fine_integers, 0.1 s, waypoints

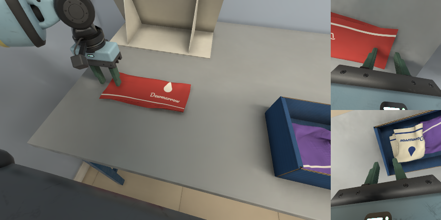R 446 -486 138, 1 1 -100, 0 100 1, 35. L 527 273 22, 0 -5 -100, -1 100 -5, 44. Base. Head 14 55. Camera 230 18 362, 55 14 -82, 24 -97 0
44618,-48636,13813,-32,31348,132,3536,52735,27262,2241,-121,31383,-840,4429,0,0,0,2457,9615

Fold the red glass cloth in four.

44610,-48553,13866,33,31335,78,3536,52722,27257,1508,-126,31374,-843,4429,-1,30,0,2517,9594
